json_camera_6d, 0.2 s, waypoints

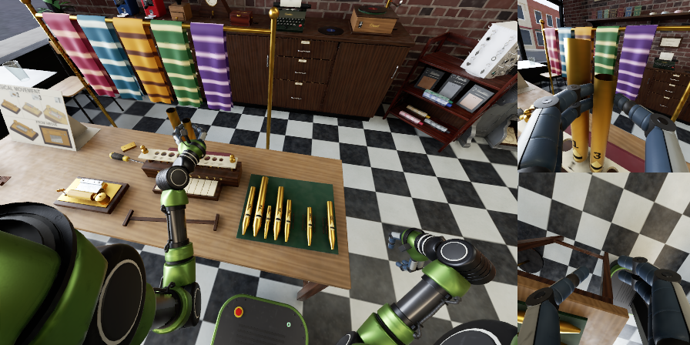R 470 278 671, 9 59 80, 24 77 -59, 39, tips 0 -29 145, 12 28 146, -12 27 146. L -261 -164 736, -32 -74 59, 95 -25 20, 24, tips 0 21 144, 12 -20 146, -12 -20 146. Base. Head 11 52. Camera 770, 0 -62 -79
{"right": {"position": [0.470, 0.278, 0.671], "rotation": [0.967, -0.245, 0.073, 0.240, 0.771, -0.590], "gripper": 0.039, "thumb": [0.000, -0.029, 0.145], "index": [0.012, 0.028, 0.146], "middle": [-0.012, 0.027, 0.146]}, "left": {"position": [-0.261, -0.164, 0.736], "rotation": [0.004, -0.625, -0.781, 0.947, -0.248, 0.203], "gripper": 0.024, "thumb": [0.000, 0.021, 0.144], "index": [0.012, -0.020, 0.146], "middle": [-0.012, -0.020, 0.146]}, "base": [0.000, 0.000, 0.000], "head": [0.201, 0.902]}

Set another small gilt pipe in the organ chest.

{"right": {"position": [0.471, 0.278, 0.671], "rotation": [0.964, -0.255, 0.076, 0.250, 0.769, -0.589], "gripper": 0.039, "thumb": [0.000, -0.029, 0.145], "index": [0.012, 0.027, 0.146], "middle": [-0.012, 0.027, 0.146]}, "left": {"position": [-0.261, -0.163, 0.736], "rotation": [0.004, -0.632, -0.775, 0.944, -0.253, 0.211], "gripper": 0.027, "thumb": [0.000, 0.023, 0.144], "index": [0.012, -0.022, 0.146], "middle": [-0.012, -0.022, 0.146]}, "base": [0.000, 0.001, 0.001], "head": [0.197, 0.904]}
